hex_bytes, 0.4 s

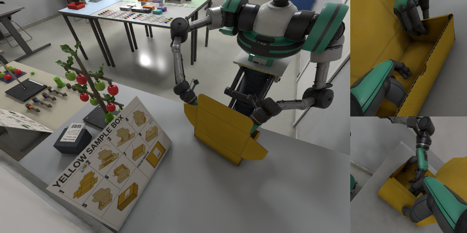R 123 664 541, 16 98 -13, 81 -20 -55, 11, tips 13 25 123, 22 53 123, 4 51 120, -12 51 65, -21 41 51. L 257 699 455, 0 100 0, 95 0 30, 48, tips 16 -15 125, 24 -78 125, 6 -77 125, -9 -40 66, -21 -39 60. Base. Camera 1497, -5 75 66, 100 6 0

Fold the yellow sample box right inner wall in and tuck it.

80D7FF7FD800800800BD080482D7FF8008008008008008007FF7F87F2800800800800800800800800800720800800800800800800800800800800800800800800800800800800
